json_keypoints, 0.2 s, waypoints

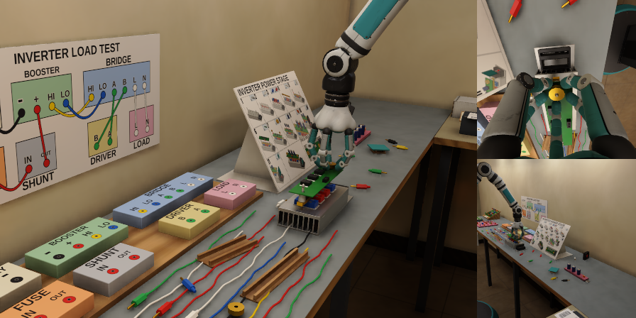R 549 -27 107, 0 0 -100, -52 86 0, 34, tips 0 -25 146, 24 -8 147, 15 20 146, -15 20 147, -24 -7 147. Base. Camera 168 1255 523, 43 -85 -30, -89 -46 5
{"arm": {"points": [549.7, -27.0, 227.5, 563.2, -50.2, 107.5, 535.5, -4.3, 107.5], "thumb": [0.0, -24.6, 146.2], "index": [23.6, -7.7, 146.5], "middle": [15.0, 20.1, 146.4], "ring": [-14.7, 19.8, 146.6], "little": [-23.7, -7.4, 146.8]}, "base": [0.0, 0.0, 0.000]}

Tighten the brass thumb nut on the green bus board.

{"arm": {"points": [549.9, -27.5, 227.4, 571.7, -41.8, 107.3, 526.9, -12.9, 107.6], "thumb": [0.0, -24.3, 146.2], "index": [23.8, -7.7, 146.5], "middle": [15.2, 20.2, 146.3], "ring": [-14.4, 19.4, 146.2], "little": [-23.5, -7.3, 146.3]}}
